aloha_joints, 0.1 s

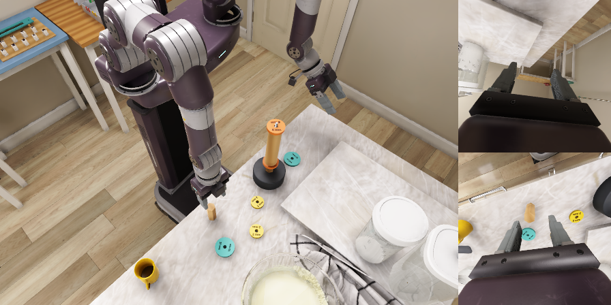R joints 11 39 33 105 -1 1 0, 374 -252 120, 3 -1 -100, 19 98 0, 55. L joints 6 30 43 107 0 -45 0, 493 235 193, 70 8 -71, -11 99 0, 70. Torso joints 909. Base. Camera 697 -547 981, -37 43 -82, 78 63 -2
[0.107, 0.523, 0.753, 1.869, 0.003, -0.790, 0.000, 0.74, 0.200, 0.680, 0.575, 1.831, -0.013, 0.023, 0.006, 0.59, 0.909, 0.000, 0.000, 0.000]

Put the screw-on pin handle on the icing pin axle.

[0.108, 0.523, 0.754, 1.869, 0.003, -0.791, 0.000, 0.74, 0.233, 0.716, 0.583, 1.780, -0.050, 0.061, 0.045, 0.59, 0.909, 0.000, 0.000, 0.000]
